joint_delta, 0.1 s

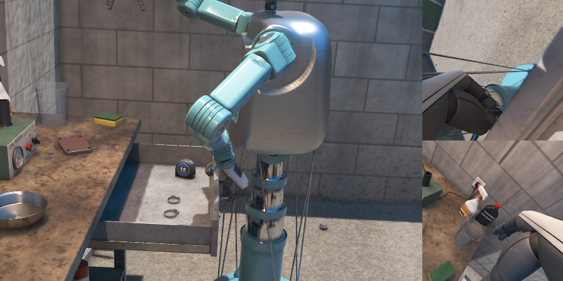R joints 105 30 -53 86 65 -109 44, 535 -190 599, 0 0 -100, 100 0 0, 96, tips 15 -12 123, 21 106 124, 4 106 125. L joints 60 47 -125 125 53 -44 -103, 146 156 41, 29 -36 -89, 95 0 31, 0, tips 13 -43 124, 21 -48 124, 5 -49 123. Torso joints 385. Camera 214 1714 799, 0 -94 -34, -100 -2 5

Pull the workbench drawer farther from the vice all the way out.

R500501501504501498502500 L477509496519460495525500t508462478i498522487m500507496
